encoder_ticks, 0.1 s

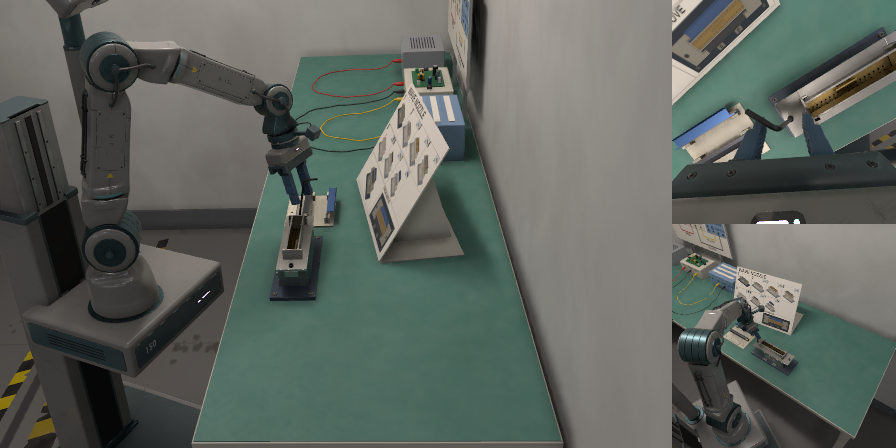R joints -35 4 17 116 -16 53 64, 359 296 128, 25 -2 -97, -6 -100 0, 44. Torso joints 361. Base. Camera 1124 -1031 909, -40 78 -49, 90 43 -5
1648,2096,2236,3369,1860,2648,2777,44,361,0,0,2048

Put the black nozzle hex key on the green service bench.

1592,2123,2236,3359,1748,2713,3138,44,361,0,0,2048
